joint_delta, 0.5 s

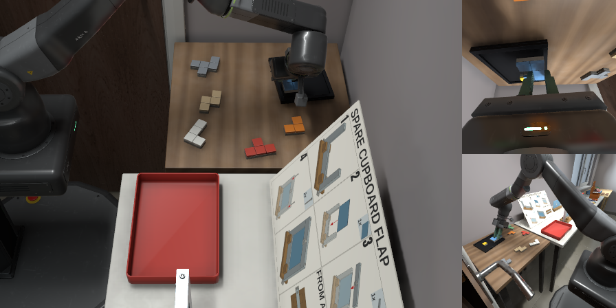R joints -7 61 52 37 71 -103, 697 154 53, -7 56 -83, -99 -12 0, 23. Torso joints 412. Base. Camera 503 -879 1033, 4 63 -78, 100 -3 2

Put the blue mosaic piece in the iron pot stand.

R500516495502494488477
